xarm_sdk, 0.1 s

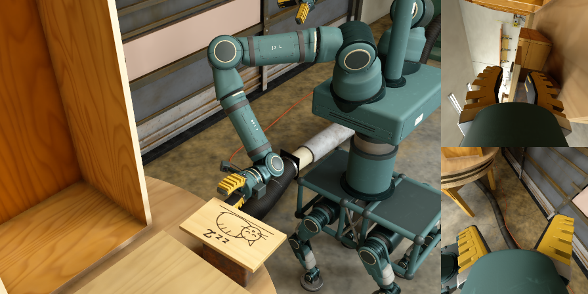R 489 -86 285, 38 78 -50, 92 -32 21, 87. L 92 696 112, -6 99 8, -1 8 -100, 39. Camera -557 1348 923, 58 -58 -58, -73 -69 -4
right.set_servo_cartesian([489.3, -86.3, 285.2, 157.3, -56.9, 90.3])
right.set_gripper_position(848)
left.set_servo_cartesian([91.8, 695.7, 111.8, -85.2, 0.1, 3.7])
left.set_gripper_position(383)

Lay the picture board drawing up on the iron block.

left.set_servo_cartesian([93.7, 656.4, 115.8, -85.1, 0.1, 3.7])
left.set_gripper_position(775)
